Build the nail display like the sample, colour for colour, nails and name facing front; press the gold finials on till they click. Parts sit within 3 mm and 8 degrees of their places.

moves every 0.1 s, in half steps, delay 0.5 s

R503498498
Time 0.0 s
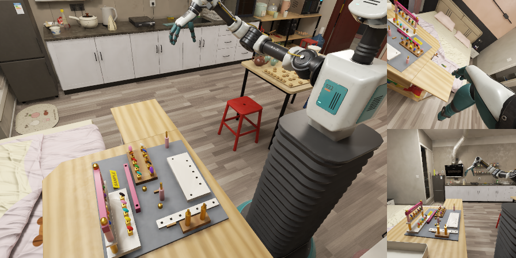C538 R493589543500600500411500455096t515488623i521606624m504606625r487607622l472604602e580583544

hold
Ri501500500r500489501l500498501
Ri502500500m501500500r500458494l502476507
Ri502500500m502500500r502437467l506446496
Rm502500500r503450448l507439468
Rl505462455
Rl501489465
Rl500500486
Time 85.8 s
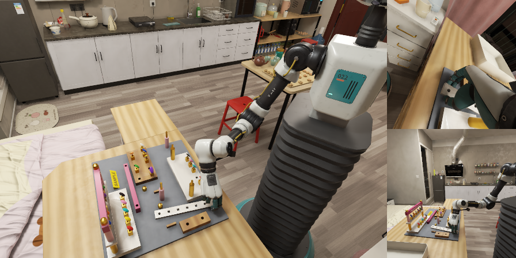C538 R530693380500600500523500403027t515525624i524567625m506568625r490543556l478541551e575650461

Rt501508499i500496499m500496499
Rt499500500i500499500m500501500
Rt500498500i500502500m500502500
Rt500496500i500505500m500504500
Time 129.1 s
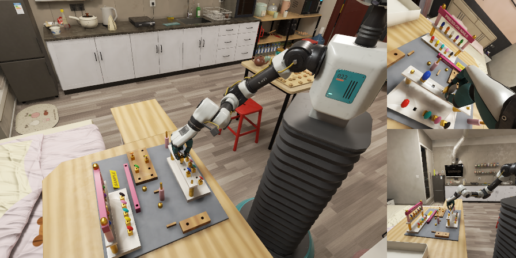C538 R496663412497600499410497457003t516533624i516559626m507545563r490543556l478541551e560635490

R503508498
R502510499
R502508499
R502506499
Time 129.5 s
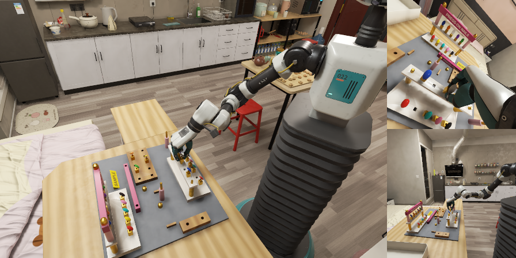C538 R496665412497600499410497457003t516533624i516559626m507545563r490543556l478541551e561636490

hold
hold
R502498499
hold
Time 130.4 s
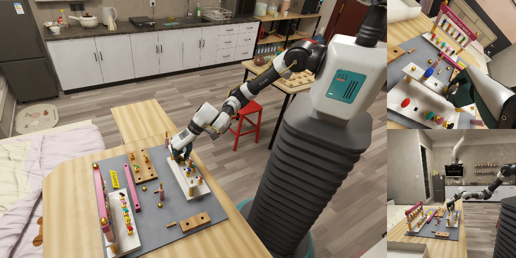C538 R496668412497600499410497457003t516533624i516559626m507545563r490543556l478541551e563638489

Rt500501500i500499500
Rt500498500i500502500
Rt500496500i500504500
Rt500491500i499510500m500500502r500499502l500499501
Ri499509500r500497503l500499503
Rt499496500m500499507r500497505
Ri500501499m500500506r500499506l501499505
R502490499m500500506
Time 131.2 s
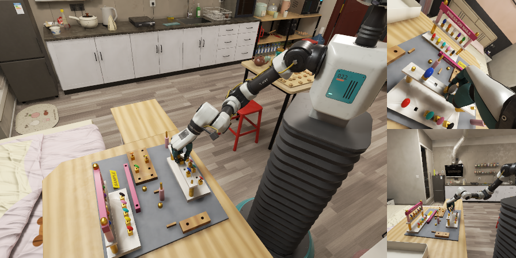C538 R496668412497600499410497457006t516531624i516561626m507545563r490543556l478541551e563638489

R502478499i500499500m500500505r500499503l500500503
R502458499r500500502l500500502
R502438499r500500502
R496432498
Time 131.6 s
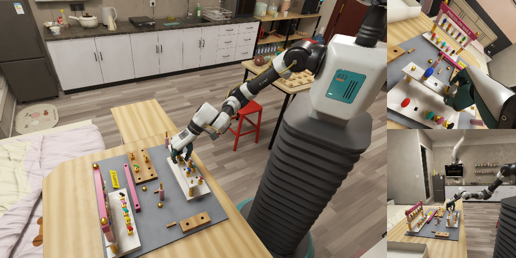C538 R496668412497600499410497457018t515524624i515570626m507544568r490540560l478540554e563638489

R483446498r500500501l501500501
R462470500498500497500
R433488502495500497500
R404500505493502495500
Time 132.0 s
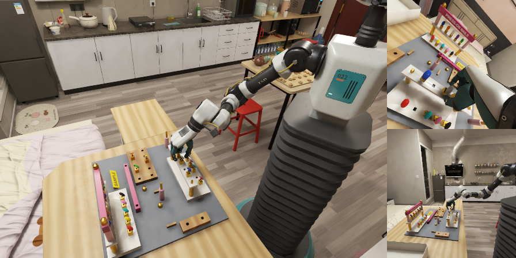C538 R496663412497600499410497457017t515524624i515569626m507544574r490540565l478540558e561636490

R383512507491502495500
R374524506489500493500
R378542505491500495500
R390558506491500495500
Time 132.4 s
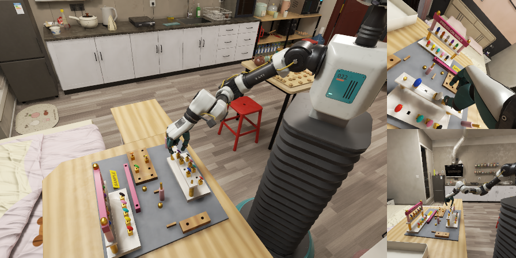C538 R491654412498600498410497457017t515524624i515569626m507544574r490540566l479540559e553628492

R411568504492500496500
R428568503
R454556501497500500500
R477538500
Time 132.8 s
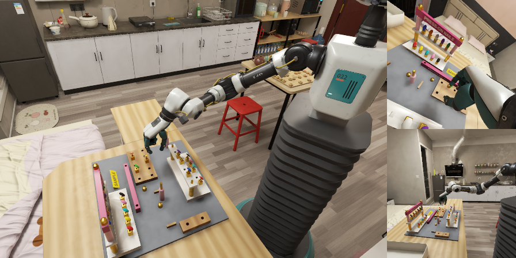C538 R468658414503600492410499457017t515524624i515569626m507544574r490540566l479540559e546624486

R496518501
hold
hold
hold
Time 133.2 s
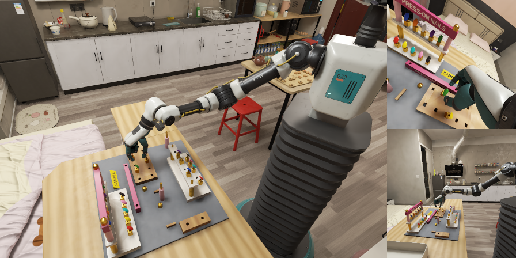C538 R450671415507599487410500457017t515524624i515569626m507544574r490540566l479540559e542625468

hold
hold
hold
R506496501
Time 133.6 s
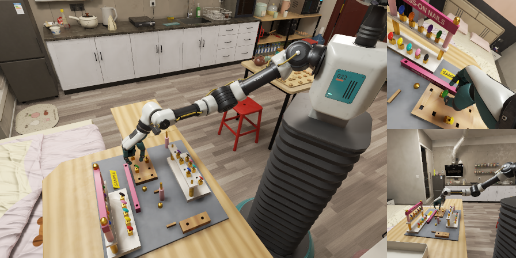C538 R448675415506599487410500457017t515524624i515569626m507544574r490540566l479540559e542624463

hold
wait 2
R504506502500502500500
R502518503500504500500
R504538502
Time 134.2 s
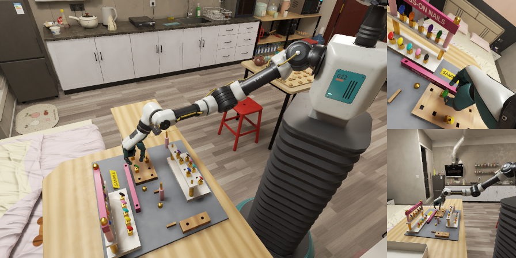C538 R448675415506599487410500457017t515524624i515569626m507544574r490540566l479540559e542624463

R503548500498502501500
R504546502
R503530500t501505500i500495500
R503514500
Rt500504500i500494500
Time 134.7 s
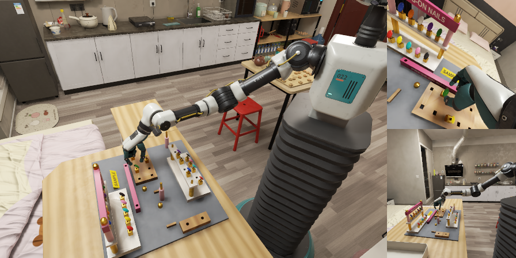C538 R448676415506599487409500458017t515524624i515569626m507544574r490540566l479540559e542625462

Rt500504500i500494500
Ri500494500
Rt500504500i501494500
Rt500504500i500499499
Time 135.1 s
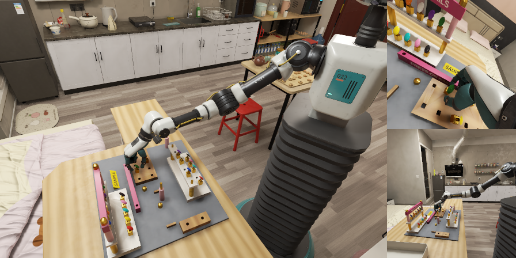C538 R448686415506599486409500459016t515525624i515568626m507544574r490540566l479540559e543625458

Rt500503499i501494498
Rt501508497i502489496m500500498r500500498l500500498
Rt501513496i503484495m500500497r500500497
Rt501513496m500500497l500500497
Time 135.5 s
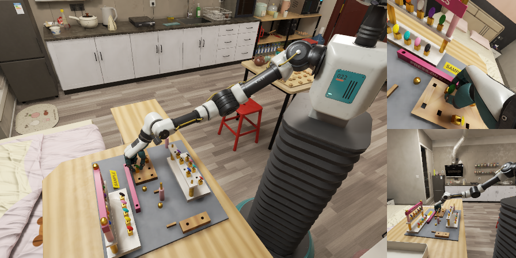C538 R448687415506599486409500459007t515531624i515561626m507544574r490540566l479540559e543625457

Rm500500497r500500497
Rm500500497r500500497l501501498
Rm500500497l501501498
Rm500500497r500500497l500501498
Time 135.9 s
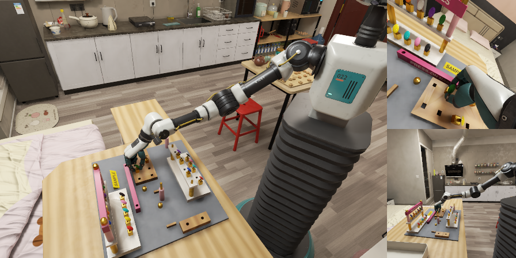C538 R448687415506599486409499459005t515532624i516560626m507544574r490540565l479540559e543625457

hold
R507488502m500500497r500501497l500500498
R507474502
R505456503m500500497r500501498l500501498
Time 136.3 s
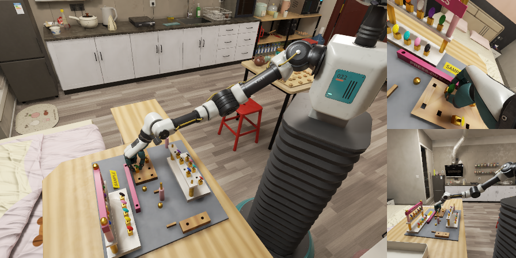C538 R448687415506599486409499459004t515533624i517559626m507544570r490540562l479540556e543625457

R504436502
R504436502
R503454500t502512497m500501499r500501499
R503476500
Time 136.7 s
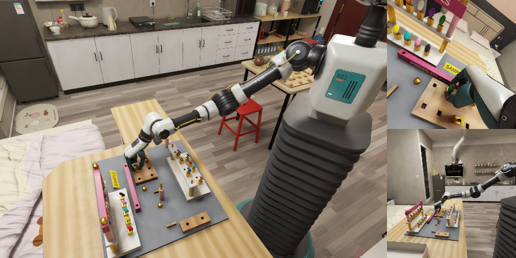C538 R448687415506599486409499459004t515533624i517559626m507544566r490541558l479541553e543625458

hold
Rt502512496r499502499
hold
hold
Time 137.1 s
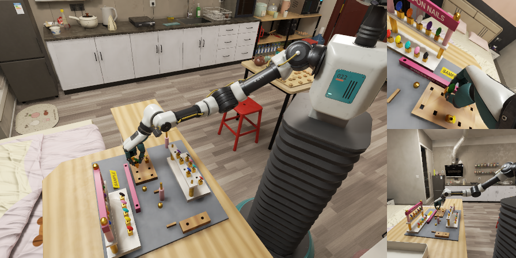C538 R448676415505599486409499460003t515533624i517559626m507544564r490541557l478542551e543625463

hold
B499499501
B497497503
B495495505
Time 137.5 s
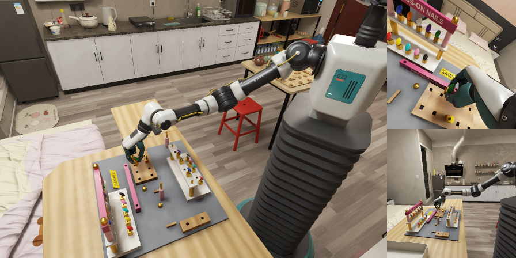C538 R448675415506599486409500459004t516533624i517559626m507545563r490543556l478542551e542625464

B492493508
B490490510
B487488512
B486486514
B484484516
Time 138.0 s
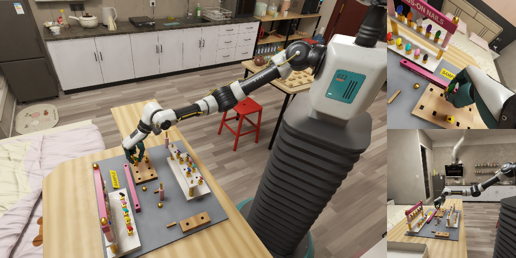C538 R448675415506599486409500459004t516533624i517559626m507545563r490543556l478542551e542625464

B482482518
B480480520
B478478523
B477477524
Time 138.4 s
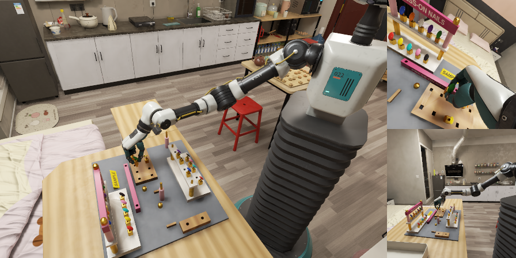C538 R448675415506599486410500457004t516533624i517559626m507545563r490543556l478542551e540625467

B475475526
B473474526
B471472528
B471471529
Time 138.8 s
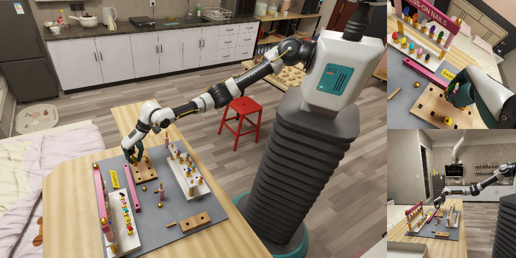C538 R447675415507599487412500452004t516533624i517559626m507545563r490543556l478542551e537625471

B470469531
B469468532
B468467533
B468467533
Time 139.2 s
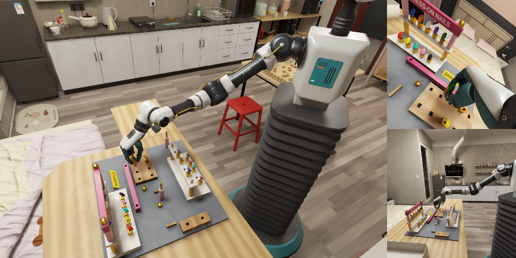C538 R447675415508599487416500446004t516533624i517559626m507545563r490543556l478542551e532625477

B467467534
B466466535
B465465535
B466465534
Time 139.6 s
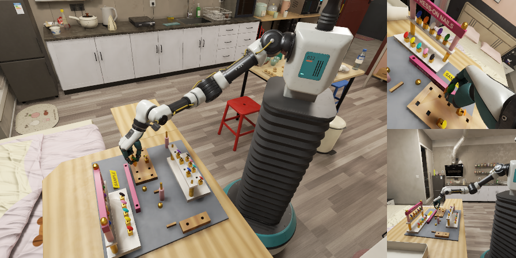C538 R446675415509599488421500438004t516533624i517559626m507545563r490543556l478542551e525625485

B466466535
B466466534
R504496499 B466466535
B467466534
